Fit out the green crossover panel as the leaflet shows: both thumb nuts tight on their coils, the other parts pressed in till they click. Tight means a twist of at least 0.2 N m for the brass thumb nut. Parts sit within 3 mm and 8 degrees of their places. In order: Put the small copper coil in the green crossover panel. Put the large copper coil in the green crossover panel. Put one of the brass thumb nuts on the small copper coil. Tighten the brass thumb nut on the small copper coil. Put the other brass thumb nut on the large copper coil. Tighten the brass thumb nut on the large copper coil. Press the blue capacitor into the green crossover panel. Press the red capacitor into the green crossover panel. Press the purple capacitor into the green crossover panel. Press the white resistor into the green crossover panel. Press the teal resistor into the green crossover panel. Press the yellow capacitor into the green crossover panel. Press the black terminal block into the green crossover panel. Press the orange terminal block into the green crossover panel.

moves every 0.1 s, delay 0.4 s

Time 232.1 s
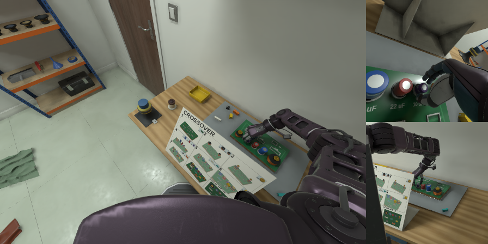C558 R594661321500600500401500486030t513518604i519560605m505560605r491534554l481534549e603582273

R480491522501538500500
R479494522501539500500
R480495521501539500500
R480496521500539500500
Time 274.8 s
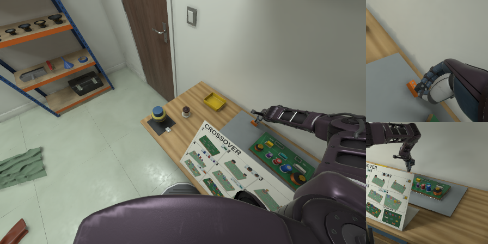C558 R618656344500600500560500580012t513526604i519551605m506550605r492533551l482533545e607568274

R535498448499508500500
R535500448500508500500
R536502448500507500500
R534505450500507500500
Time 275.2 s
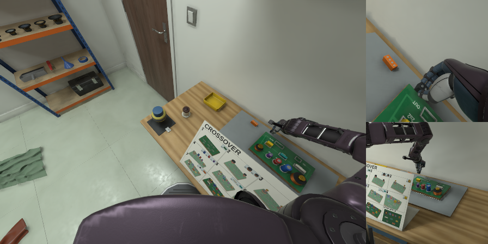C558 R632654325500600500567500574012t513526605i519551605m506550605r492534549l482534544e615564258

R532508454499507500500t500512496r500501499l500501499
R526510463499506500500
R517512474
R509510486500502500500
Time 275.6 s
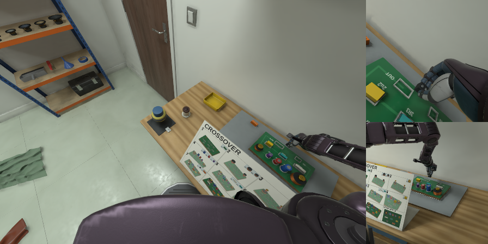C558 R646655305500600500574500567012t513526605i519551605m506550605r492534548l482534544e618561246

R503506494
hold
hold
hold
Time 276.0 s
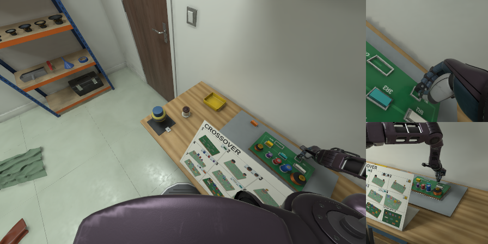C558 R654659294500600500578500563012t513526604i519551605m506550605r492535547l482535543e618561243

hold
hold
R498500501
hold
R499499501
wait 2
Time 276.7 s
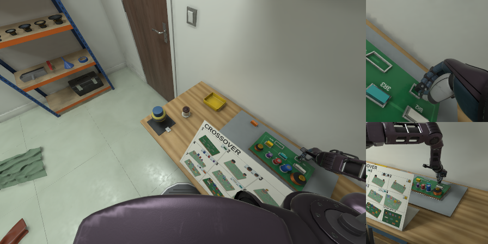C558 R654659294500600500578500563012t513526604i519551605m506550605r492535547l482535543e618561244

hold
R499501500500496500500i500496499r500501499
R499503499500492500500
R499505499500493500500
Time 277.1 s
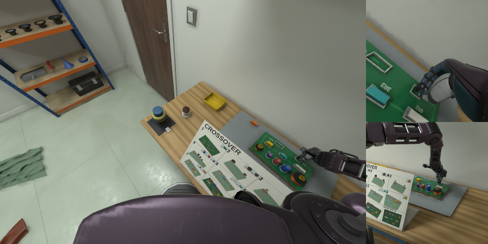C558 R654659294500600500578500563012t513526604i519551605m506550605r492535547l482535543e618561244

R499506500
R499507500
R499506500
R499503500
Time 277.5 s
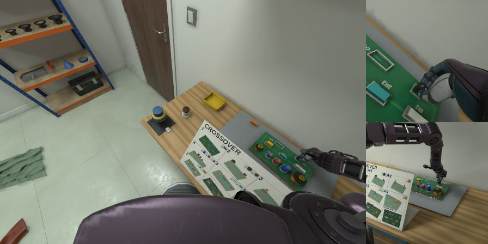C558 R655661294500600500573500568012t513527604i520552605m506550605r492536547l482535543e618562244

hold
hold
R499501501t500515495i499494498m499491496r499500500
Rt502524490i498490496m499486493r499500501
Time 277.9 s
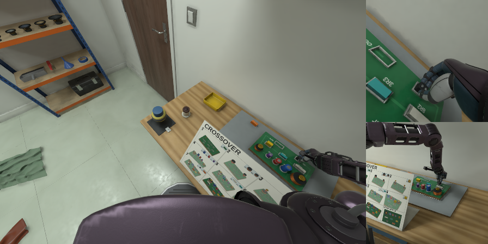C558 R655663294500600500573500568012t513527604i520551605m506550605r492536547l482535543e617564245

R499502500t503530486i498486495m499484491
R499502500t503530485
R499504500r500501500
R499506500m503486493
R499508500
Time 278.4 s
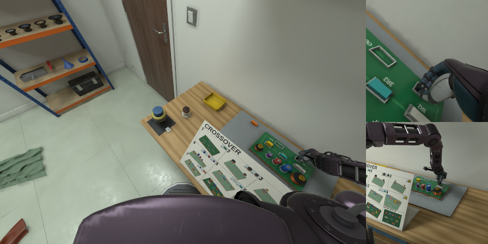C558 R655663294500600500573500568011t513527604i520551605m506550605r491536547l482535543e617564246

R499510500
R499511500
R499512500t504530486r500500499
R498512501i497486494
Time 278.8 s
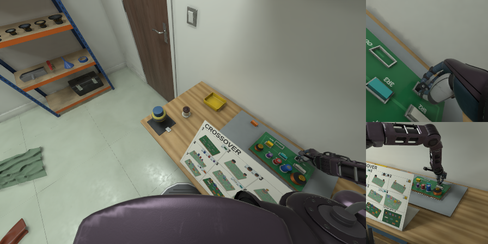C558 R655664294500600500573500568010t512527604i520551605m500549604r491536547l482535543e618565246

R498511501
R498506502
R499500503499499500500
R499496504
